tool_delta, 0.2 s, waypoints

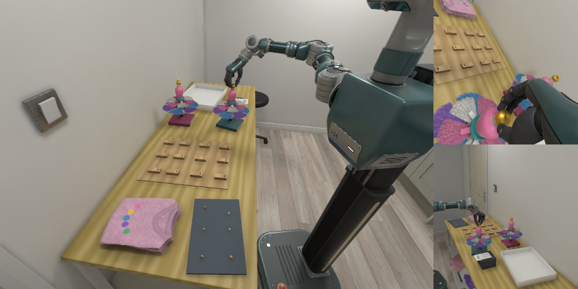R 100 382 1057, -2 100 0, -90 -2 -44, 18, tips 12 32 123, 25 63 124, 7 66 125, -10 41 57, -22 42 52. Base. Camera 634, 1 60 80, 100 -2 0

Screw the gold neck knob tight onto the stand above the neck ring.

R500500505501500550485t508537481i496483494m498480491r500500500l500500500 B500500500
